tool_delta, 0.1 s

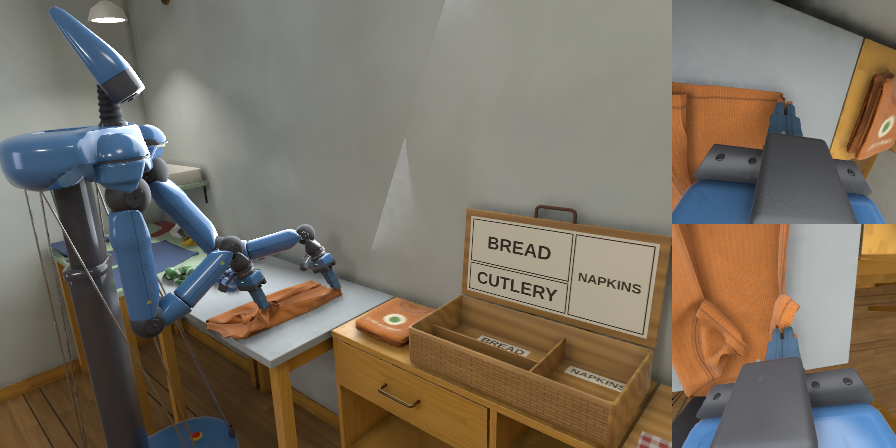R -286 660 1444, 34 94 8, 75 -21 -63, 4. L -53 702 1666, 44 89 -11, 59 -38 -71, 3. Base. Camera 1547, -2 27 96, 100 7 0

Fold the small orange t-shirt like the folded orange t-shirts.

R503475497497501509499 L500489497487497495498 B500500500
